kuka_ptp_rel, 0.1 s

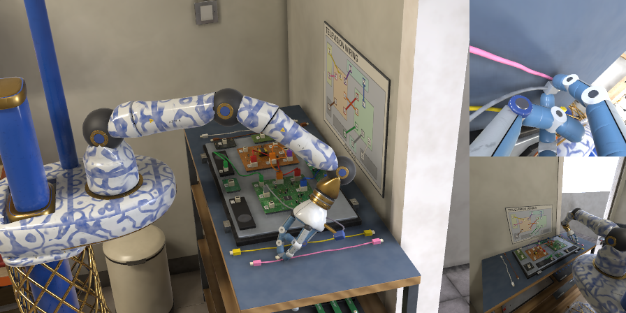R joints 18 74 -14 53 -11 87 145, 468 -284 12, -63 -15 -76, -74 -17 64, 23, tips 0 28 102, 14 7 150, -13 7 150. Torso joints 591. Base. Camera 106 -1582 1053, 16 86 -49, 97 -22 -6

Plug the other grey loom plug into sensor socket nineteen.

GRIP(7.9)
